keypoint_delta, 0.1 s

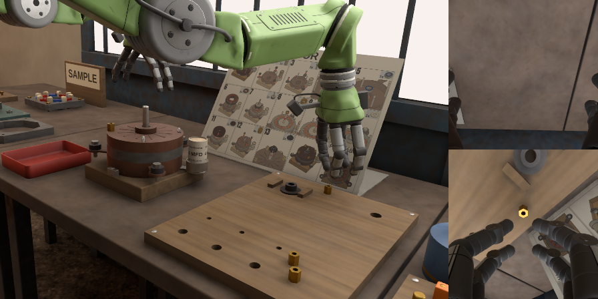R 230 251 737, 17 98 3, -11 -1 99, 21, tips 18 -19 147, 18 19 146, -18 19 146, -18 -19 147. L -207 182 1109, 0 100 0, -79 0 62, 126, tips 19 86 139, 18 -86 139, -18 -86 139, -18 87 139. Base. Camera 307, 2 30 95, 100 -6 0

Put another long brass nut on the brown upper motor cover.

R500502501499501503500501494t500500500i500500500m500499500 L500500500t500501500i500499500m500501500r500499500 B500500500
